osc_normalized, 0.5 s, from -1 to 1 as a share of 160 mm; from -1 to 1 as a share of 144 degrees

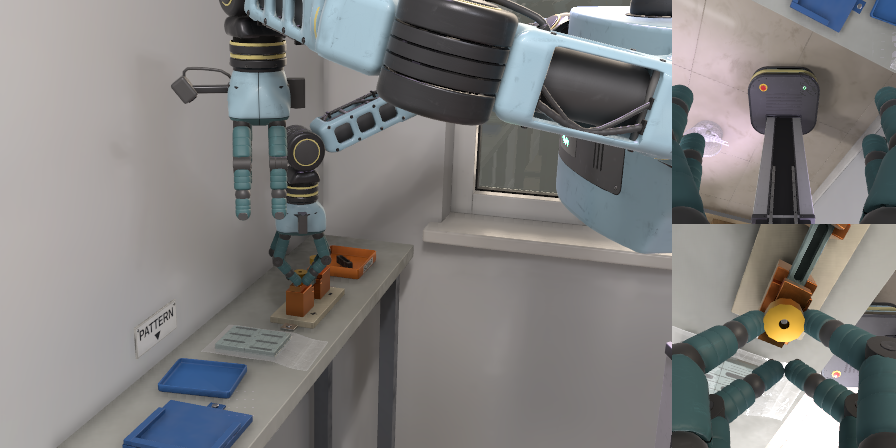R 424 -452 84, 0 0 -100, -100 -3 0, 19, tips 19 -18 131, 19 18 131, -19 8 127, -19 -8 128. L 485 1 360, 0 0 -100, 0 -100 0, 112, tips 19 66 131, 19 -66 131, -19 -66 131, -19 66 131. Base. Camera 478 938 618, -8 -95 -30, -100 8 1

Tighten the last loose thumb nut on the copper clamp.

[0.072, -0.024, -0.002, 0.001, -0.001, -0.251, 0.96, 0.001, 0.098, -0.064, 0.000, -0.130, -0.121, 0.000, -0.111, -0.094, 0.000, 0.111, -0.094, 0.000, 0.000, 0.000, 0.000, 0.000, 0.000, -1.00, 0.000, 0.000, 0.000, 0.000, 0.000, 0.000, 0.000, 0.000, 0.000, 0.000, 0.000, 0.000, 0.000, 0.000, 0.000]
